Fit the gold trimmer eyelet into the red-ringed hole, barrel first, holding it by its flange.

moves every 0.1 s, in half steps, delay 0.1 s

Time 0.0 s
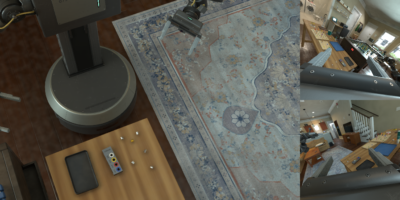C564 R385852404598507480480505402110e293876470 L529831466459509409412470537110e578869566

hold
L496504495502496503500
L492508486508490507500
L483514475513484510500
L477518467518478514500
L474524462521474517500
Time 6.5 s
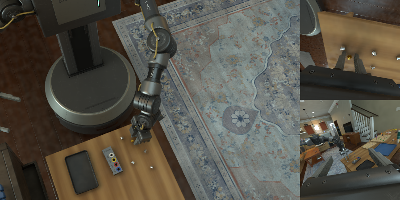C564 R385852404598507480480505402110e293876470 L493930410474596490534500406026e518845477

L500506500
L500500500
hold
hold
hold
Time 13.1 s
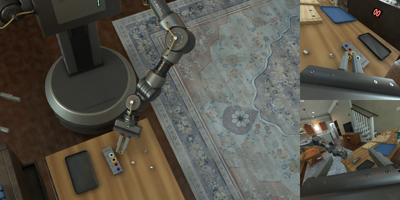C564 R385852404598507480480505402110e294876470 L478921392470548418406500534013e536851486

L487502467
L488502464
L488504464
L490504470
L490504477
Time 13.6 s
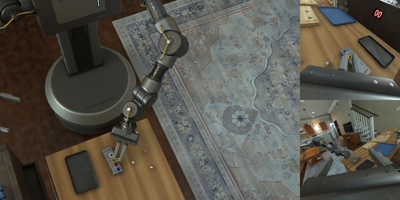C564 R385852404598507480480505402110e294876470 L475921384470548418406500534013e530853483

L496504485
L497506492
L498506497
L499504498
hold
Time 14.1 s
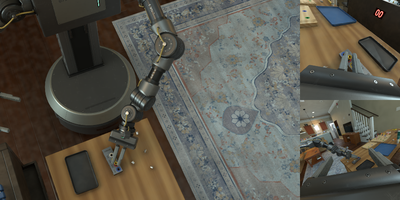C564 R385852404598507480480505402110e294876470 L473923381470548418406500534013e526855481

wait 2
L501502502
L501504502
L501508502
L503506500
L500506500
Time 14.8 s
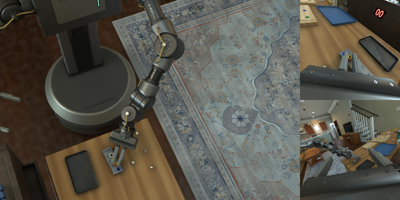C564 R385852404598507480480505402110e294876470 L474924381470548418406500534013e526856481

L500504500
hold
L501502502
L501502502
L500504500
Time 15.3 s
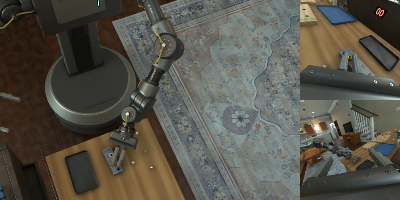C564 R385852404598507480480505402110e294876470 L474925381470548418406500534013e526857481

L500504500
hold
L500504500
hold
hold
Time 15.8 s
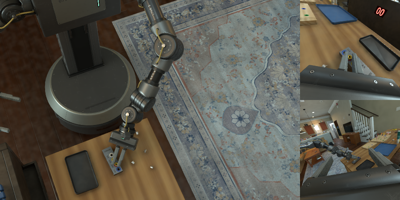C564 R385852404598507480480505402110e294876470 L474925381470548418406500534013e525857481

L501504502
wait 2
L501504502502500499511
L500502500
hold
L503500500502500499506
L501488502504500499500
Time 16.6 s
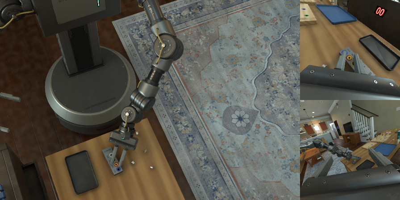C564 R385852404598507480480505402110e294876470 L474925381470548418406500534024e525857481

L502474503507500500538
L502458509515500496500
L505452514523500490540
L506450521531500488540
L509452528537500486540
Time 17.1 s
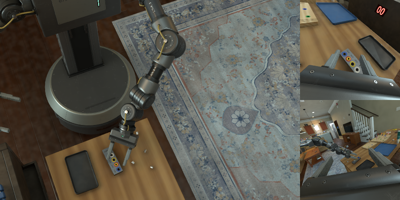C564 R385852404598507480480505402110e294876470 L474919382472557423406500534068e526848480

L511448534539500485527
L516444541539500485500
L515442546533500487500
L518444547527500489500
L515452539518500494500
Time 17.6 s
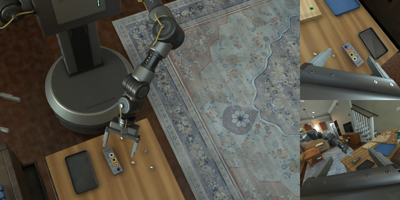C564 R385852404598507480480505402110e294876470 L477906391480580443406500534110e523827479

L513462530510500497500
L506480518
hold
hold
hold
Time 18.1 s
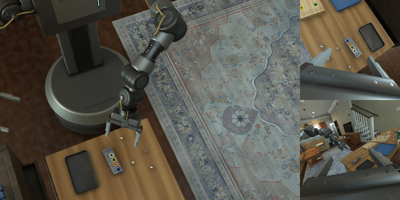C564 R385852404598507480480505402110e294876470 L480898397482585450406500534110e524819481

hold
hold
hold
hold
hold
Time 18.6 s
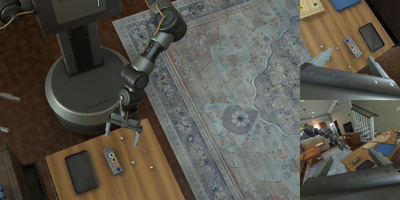C564 R385852404598507480480505402110e294876470 L480898397482585450406500534110e524819481

hold
hold
hold
hold
hold
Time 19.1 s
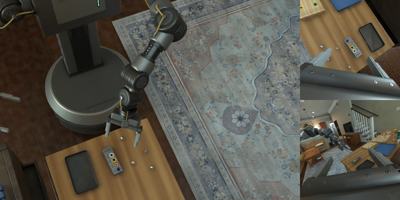C564 R385852404598507480480505402110e294876470 L480898397482585450406500534110e524819481

done
